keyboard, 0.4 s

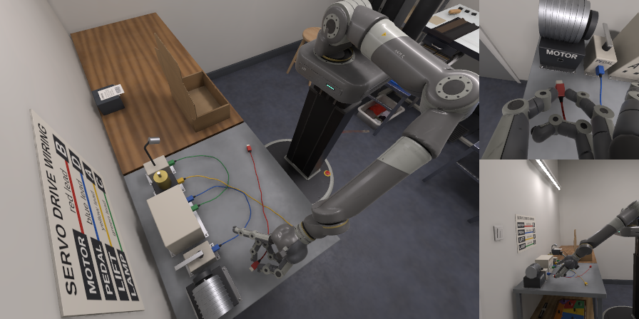R 76 787 110, -64 70 -32, -55 -13 82, 11, tips 0 -14 174, 30 125 157, 0 20 177, -30 -25 119. Camera 1669, 1 84 54, 100 -1 0

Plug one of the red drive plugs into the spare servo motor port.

> a43 f18 s33 i1 e9 x11
